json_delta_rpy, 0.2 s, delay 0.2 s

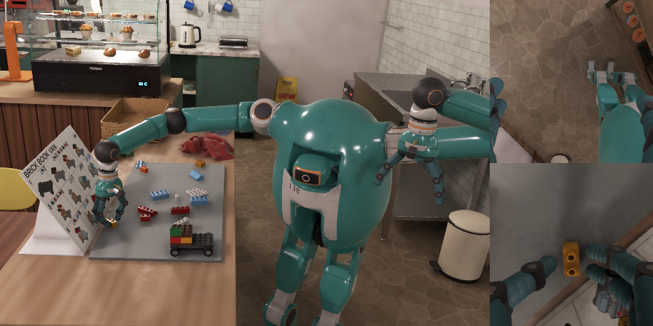R 473 -534 37, 1 1 -100, 99 -15 0, 28, tips 0 -23 145, 12 22 147, -12 22 147. L 286 319 340, 0 0 -100, 0 -100 0, 126, tips 0 75 145, 12 -74 147, -12 -74 147. Base. Camera 1338 515 807, -78 -49 -39, -55 83 5

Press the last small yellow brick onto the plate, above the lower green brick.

{"right": {"grip": 0.16, "thumb": {"thumb_x": 0.0, "thumb_y": 4.1, "thumb_z": 0.0}, "index": {"index_x": 0.0, "index_y": -4.6, "index_z": 0.1}, "middle": {"middle_x": 0.0, "middle_y": -4.6, "middle_z": 0.0}}}
